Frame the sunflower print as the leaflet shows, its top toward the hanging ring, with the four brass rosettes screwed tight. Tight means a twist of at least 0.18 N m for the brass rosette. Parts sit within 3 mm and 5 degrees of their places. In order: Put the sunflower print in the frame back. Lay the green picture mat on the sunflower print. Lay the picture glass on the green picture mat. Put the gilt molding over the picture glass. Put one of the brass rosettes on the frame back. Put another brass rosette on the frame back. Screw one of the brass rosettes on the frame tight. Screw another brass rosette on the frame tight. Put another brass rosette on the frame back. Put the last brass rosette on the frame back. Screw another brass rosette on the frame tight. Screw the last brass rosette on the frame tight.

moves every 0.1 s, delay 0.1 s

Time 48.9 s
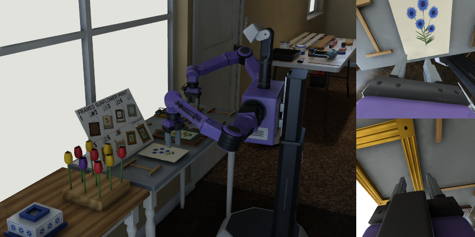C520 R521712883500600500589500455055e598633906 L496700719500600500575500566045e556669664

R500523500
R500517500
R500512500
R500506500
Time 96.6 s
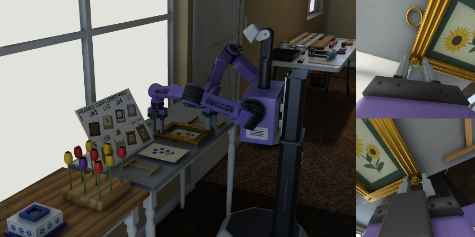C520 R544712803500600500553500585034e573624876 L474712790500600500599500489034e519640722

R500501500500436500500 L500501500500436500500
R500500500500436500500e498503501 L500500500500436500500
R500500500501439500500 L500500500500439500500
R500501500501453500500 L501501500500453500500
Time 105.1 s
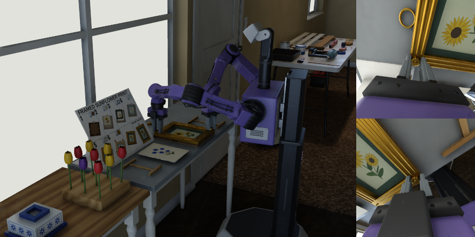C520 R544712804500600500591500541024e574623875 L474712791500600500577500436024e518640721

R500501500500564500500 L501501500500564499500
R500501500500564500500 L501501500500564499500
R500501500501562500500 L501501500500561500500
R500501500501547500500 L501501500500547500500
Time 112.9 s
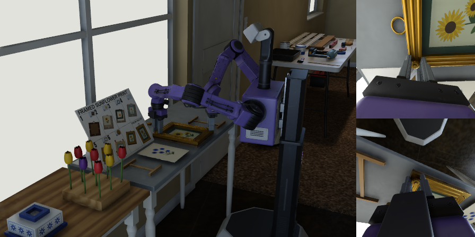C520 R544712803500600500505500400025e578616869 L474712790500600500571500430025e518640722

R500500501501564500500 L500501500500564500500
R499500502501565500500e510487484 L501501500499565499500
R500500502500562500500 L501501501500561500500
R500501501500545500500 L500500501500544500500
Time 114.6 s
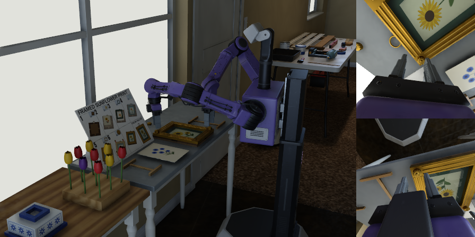C520 R541705808500600500458500409045e583612868 L472705798509600503535500406046e518640728

R472495548500447500500e503515533 L484496565505443494500
R470499551500447500500e503516531 L482500568506443496500
R469501552500447500500e503516527 L482503567507443497500
R471503549500447500500 L483508559508443499500
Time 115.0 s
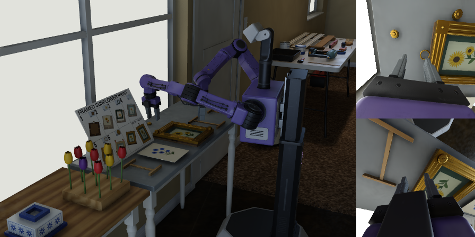C520 R531703825500600500524500403045e584617881 L466703821509598516589499454046e517647748

R474504544501446500500 L485513548509443500500
R479506535501446500500 L486517534509443502500
R484507526501448500500 L488519523508445503500
R490507517500459500500 L491516514507456503500
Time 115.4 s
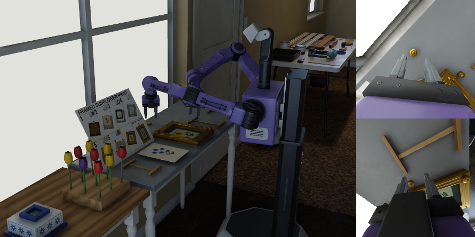C520 R521705840500600500580500440045e584623888 L460708838493596527597500524046e520653760

R494506511500472501500 L495511508505470502500
R497503505500485501500 L497506504503484502500e501495498
R499502502501493500500 L499503501501492501500
R499501500500497500500
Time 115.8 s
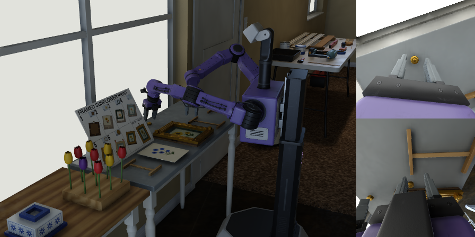C520 R519707844500600500596500471045e584626891 L458712840481594527581500558046e520652759

R500501500500499500500 L500501500500499500500
hold
hold
hold
hold
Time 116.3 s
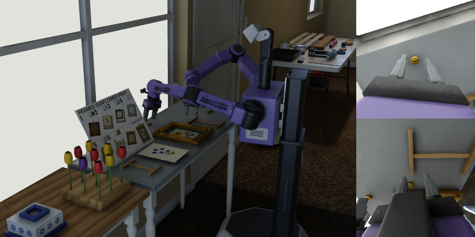C520 R519707844500600500596500472045e583626891 L458712840480594527581500559046e520652759

hold
L500504500
L500509500
L500514500501500501500
L500516499
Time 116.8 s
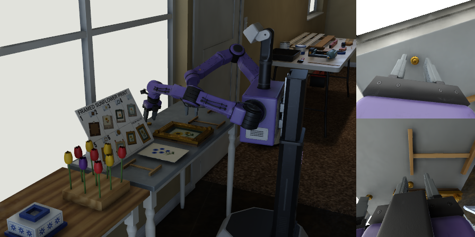C520 R519707844500600500596500472045e583626891 L458714841480594527581500559046e520653759

L500513499
L500509499
R500500500 L500505500
hold
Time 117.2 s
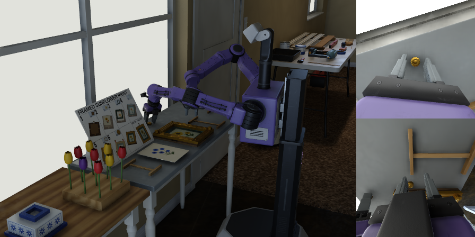C520 R519707844500600500596500472045e583626891 L458718840480594528581500559046e519655758

hold
L500500500500500500467
hold
hold
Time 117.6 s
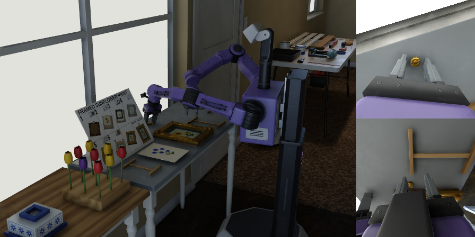C520 R519707844500600500596500472045e583626891 L458718840480594528581500559024e519655758

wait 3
L500497500
L500493500
L501485499500503500500
L503479497500506500500
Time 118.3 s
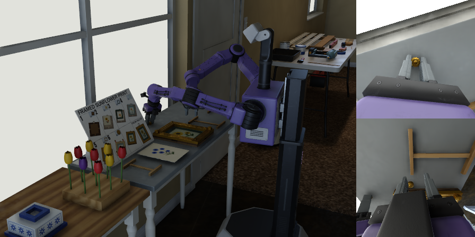C520 R519707844500600500596500472045e583626891 L458717840480594528581500559024e519654758

L507471492500510500500
L512468487500513500500
L519470478500516500500
L526475470500517499500
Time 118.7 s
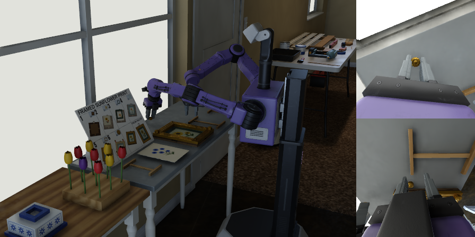C520 R519707844500600500596500472045e583626891 L460708838482594530587501550024e519649753

L533483461500517499500
L538491455499516499500
L541497452499516499500
R500500499 L543500450499517499500
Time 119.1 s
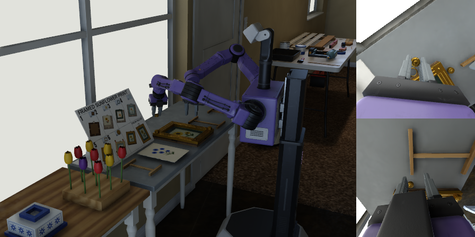C520 R519707844500600500596500472045e583626891 L473700824489594534596501528024e518639728

R497498497500501500500 L543501450499517499500
R493496493500502500500 L543502449499517499500
R486495487500503500500 L543501449500516499500e517499444
R481497483500504500500 L543502448500516499500
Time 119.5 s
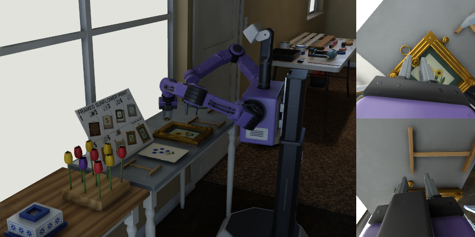C520 R518706843500600500596500470045e583626890 L487700808495594535599501510024e521638712

R479503481500505500500 L543501449499517499500
R481510483500505500500 L542502449499517499500
R486516487500505501500 L542501449499517499500
R490518491500505501500 L542501450499516499500
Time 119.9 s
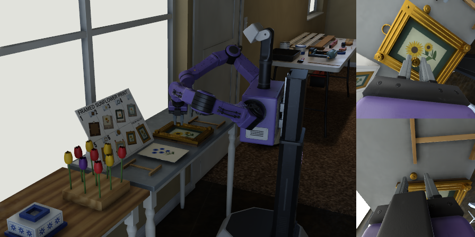C520 R510707836501600500593499464045e574628882 L505700787503593535599502487024e533642687

R494515494 L540502453499516499500
R497511496500502500500 L536503458499517499500
R498506499 L528504467499517499500
R499503500500501500500 L521504475499516499500
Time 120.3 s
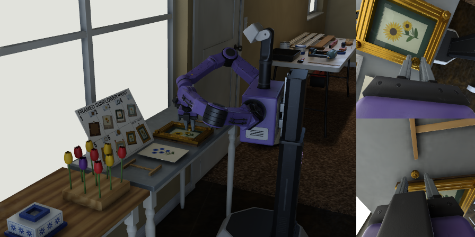C520 R508712834500600500592500461045e572630881 L518701773509593534595502470024e542649675

L514503484499512499500
L508503490499509500500
L504502495499505500500
hold
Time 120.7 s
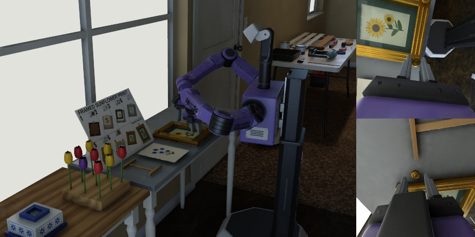C520 R508713834500600500592500460045e571630881 L524702766515594532589501454024e546655670

hold
hold
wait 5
R500505501
R501509501
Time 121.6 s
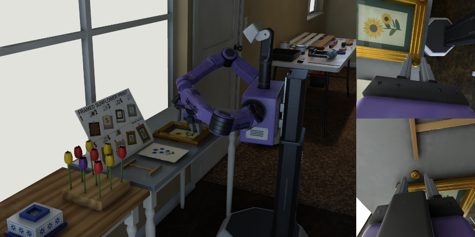C520 R508713834500600500592500460045e571630881 L524702765516594531588501452024e546655670

R501515501500501500500
R501516501
R500514501
R500510500
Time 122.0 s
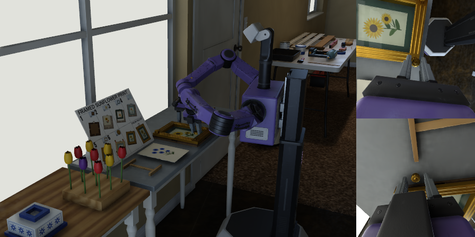C520 R508717834500600500591500459045e570632881 L524702765516594531588501452024e546655670

R500506500e500499498
hold
hold
R500500500500500500468
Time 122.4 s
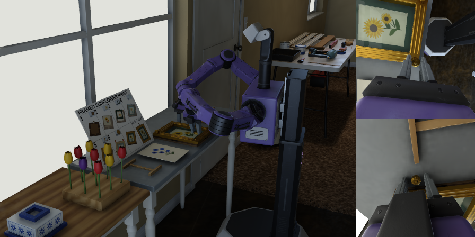C520 R508719834500600500591500459045e570632881 L524702765516594531588501452024e546655670

hold
hold
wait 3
R500497500
R500493500500498500500
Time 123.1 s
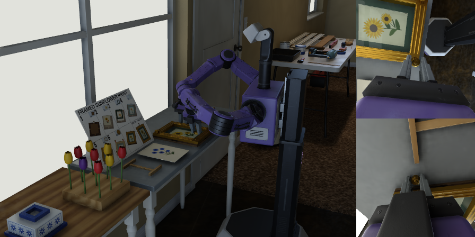C520 R508719834500600500591500459024e570632881 L524702765516594531588501452024e546655670

R500486499500490501500
R499481499500480500500
R496475499500466500500
R492472498500456500500
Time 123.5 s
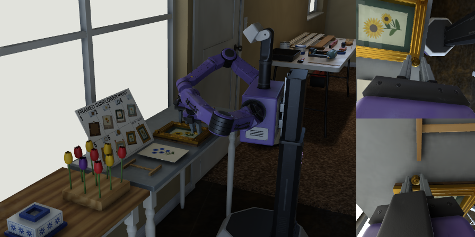C520 R508714834500600500597500475024e571631881 L524702765516594531588501452024e546655670

R489472497500449500500
R486474496500447500500
R482481495500446500500
R479488494500446500500
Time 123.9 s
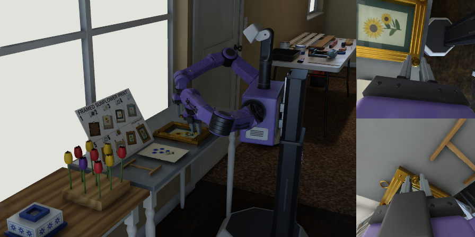C520 R503704833500600500593500537024e571630880 L524702765516594531588501452024e546655670

R478496494500446500500
R479501494500449500500
R484504496500459500500e490506488
R490503497500472501500
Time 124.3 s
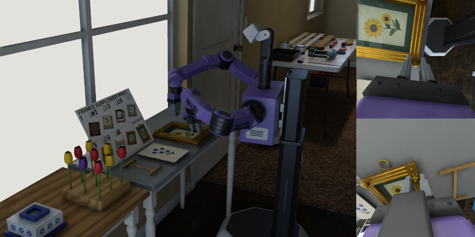C520 R496702830500600500550500586024e566633875 L524702765516594531588501452024e546655670

R496502499500484501500
R499501500500492501500
R500501500
hold
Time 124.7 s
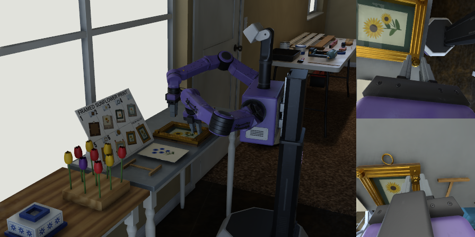C520 R494703830499600500531501595024e565633873 L524702765516594531588501452024e546655670

hold
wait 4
R499499501
R497498501
R496498501501500499500
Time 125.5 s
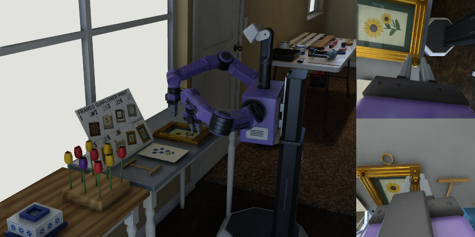C520 R493702830499600500532501595024e565633873 L524702765516594531588501452024e546655670

R496500501
R497502501
R498503501
hold
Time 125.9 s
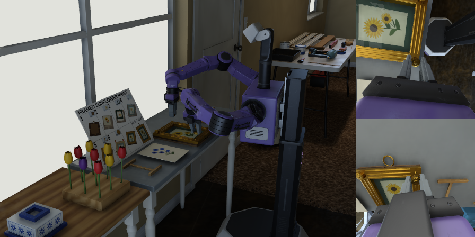C520 R492703830500600501532499595024e564634871 L524702765516594531588501452024e546655670

hold
hold
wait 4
R500504500500497500500 L500503500500501500500
R500507500499494500500 L500507501
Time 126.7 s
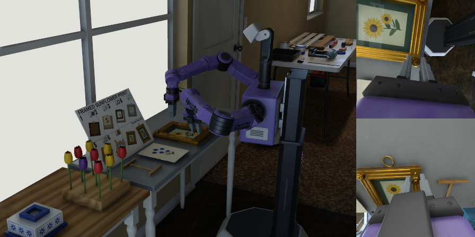C520 R492703830500600501531499595024e564634871 L524702765516594531588501452024e546655670

R500512500499489500500 L500512502
R500514500499487500500 L499514502
R500515500500488500500 L499514502
R500513500500492501500 L500513501
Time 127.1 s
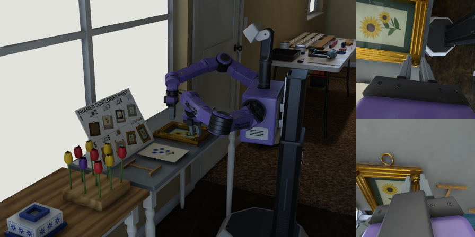C520 R492708830500600500517500599024e563637872 L524707766516594531588500452024e546655671

R500511500 L500511501
R501509500500498500500 L500509500499500500500
R500506500 L500506500
R499506500 L500507500
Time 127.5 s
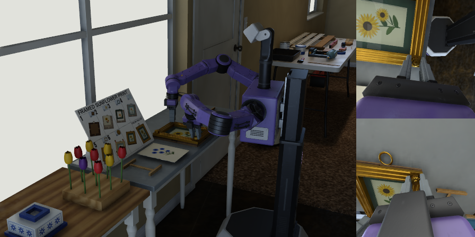C520 R492711830500600500513500599024e562638873 L524709766516594530587501452024e545655671

hold
hold
hold
hold
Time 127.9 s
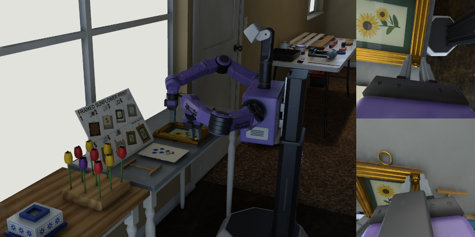C520 R492711830500600500513500599024e562638873 L524710766516594530588501452024e545655671

hold
L500501500500500500500
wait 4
L499501500
hold
hold
L499501500500497500510
L498502501498479500500
L497503501496459501500
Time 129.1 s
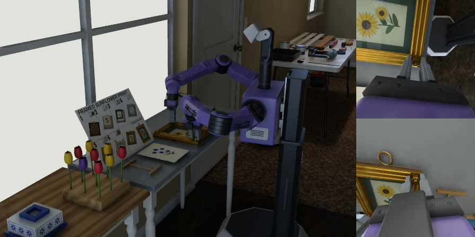C520 R492711830500600500513500599024e562638873 L524710766515594530589500454034e545656671

L496502501495445501500
L494501500495445500500
L495500500497461500500
hold
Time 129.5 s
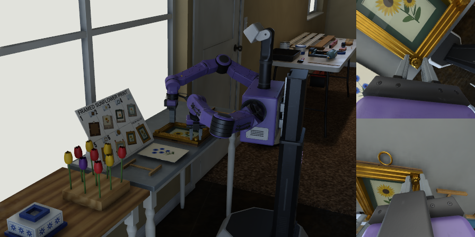C520 R492711830500600500513500599024e562638873 L523711766496596528599500516034e547656670

L499501501500495500500
hold
hold
hold
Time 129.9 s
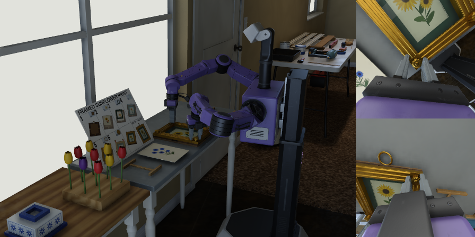C520 R492711830500600500513500599024e562638873 L522711766493596527597500525034e546656670

hold
L499501500
L498502500
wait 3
L500502499492494498500
L501503498485487495500
L502504497480475492500
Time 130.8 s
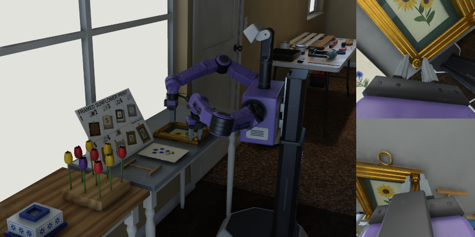C520 R492711830500600500513500599024e562638873 L522711766494597522596500529034e543651674

R499503501 L503503498481463491500
L502502498487452493500
L501501499494445496500
L500501500499442499500
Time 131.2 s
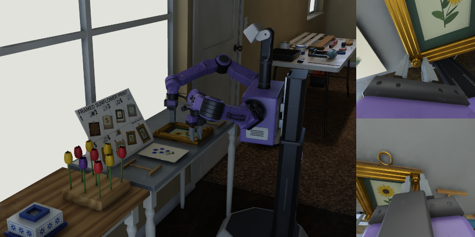C520 R492711830500600500513500599024e562638873 L523712765500600500571500570034e536642684

L500501500500440500500
L499501500500440500500
L499501500500440500500
L499501500500441500500
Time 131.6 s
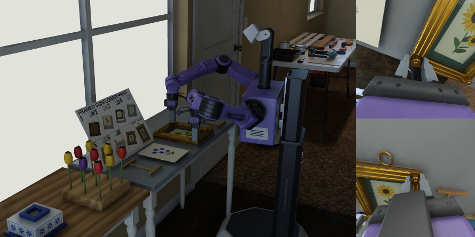C520 R492711830500600500513500599024e562638873 L523712765500600500503500600034e536643683

L500501501500441500500
L500501501500441500500
L500501501500441500500
L499501500500440500500
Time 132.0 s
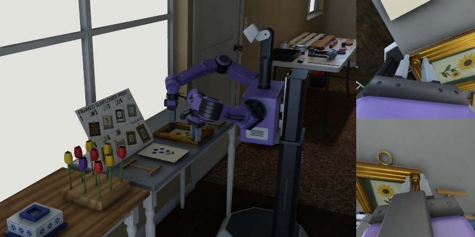C520 R492711830500600500513500599024e562638873 L523712765500600500434500575034e535644683

L499501500500440500500
L499501500500440500500e498506500
L500501500500443500500
L500501500500456500500
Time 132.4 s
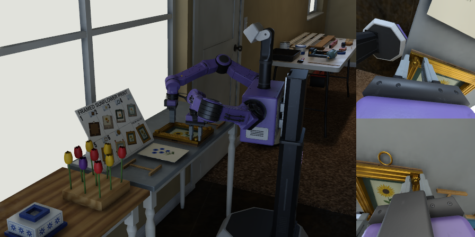C520 R492711830500600500513500599024e562638873 L523712765500600500400500509034e535646683

L500500500500472500500
L500501501500487500500
hold
L499501501
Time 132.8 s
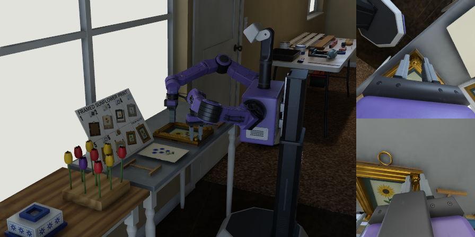C520 R492711830500600500513500599024e562638873 L523712765499600500403499475034e535646683

hold
hold
R499503501500525500500 L500501500499523499479
R499503501500549500500 L500501500499546499500
R499503501500565500500 L499501500500563499500
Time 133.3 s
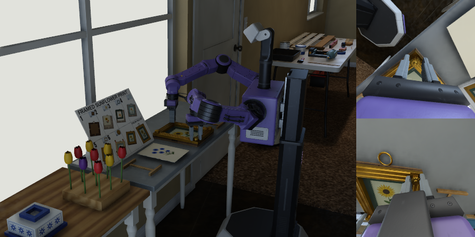C520 R492711830500600500529500596024e562638873 L523712765500600499401500490024e534646683

R499503501500568500500 L499501500500567500500
R499503501500568500500 L499501500500568500500
R499503501500569500500e500496496 L499501500500568500500
R499503501500568500500 L499501500500568499500
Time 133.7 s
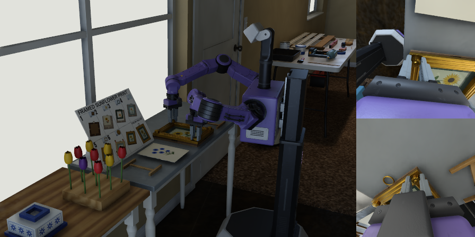C520 R492711830500600500586500551024e562638872 L523712765500600499419500559024e535645683

R499503501500569500500 L499501500500568499500
R499503501500568499500 L499501500499568499500
R499503501500569499500 L499501500500567500500
R499503501500569499500e500495494 L499501500500567500500
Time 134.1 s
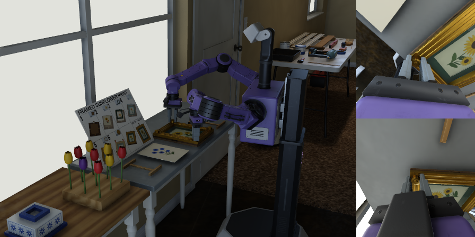C520 R492711830500600499591500459024e563636871 L523712765500600500503500600024e536643684

R499503501501569500500 L499502500500568500500
R499503500501568500500 L499502500500568500500
R499503500501568499500 L499502500500568500500
R499503500500568499500 L499502500500568500500
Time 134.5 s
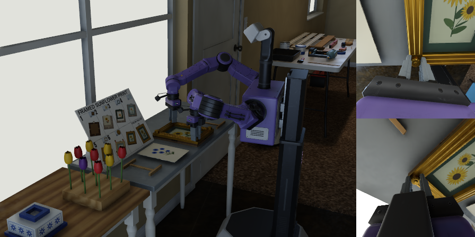C520 R493711830500600499528499404024e563634869 L523712765500600500578500563024e536641684

R499503500500569499500 L499502500500568500500
R499503501501569500500e501493492 L499502500499568500500
R499503501501569500500 L499501500499568500500
R499503501501568500500 L499501499500568500500
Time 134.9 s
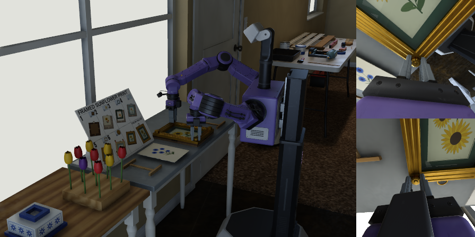C520 R493711830500600499455499411024e563633868 L523712765500600500600500492024e536640684

R499503501500568499500 L499501500500567499500
R499503501500568499500e500494489 L499501500500567499500
R499503501500569499500 L499501500499568500500
R499503501501569499500 L499501500499568500500
